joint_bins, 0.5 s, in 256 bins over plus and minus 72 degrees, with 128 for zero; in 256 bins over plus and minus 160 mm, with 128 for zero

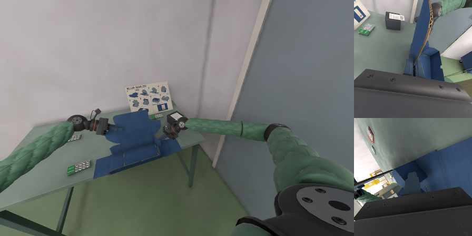R joints 54 56 -72 109 91 -39 -122, 744 -154 910, 25 72 -65, -21 -61 -76, 0. L joints 56 45 -60 100 116 -55 -55, 785 77 1050, -1 -89 -45, -100 0 3, 3. Torso joints 751. Base. Camera 143 -35 1526, 75 -31 -58, -38 -93 0

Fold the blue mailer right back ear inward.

130 117 126 126 115 127 142 0 128 128 128 128 128 128 128 0 128 128 128 128
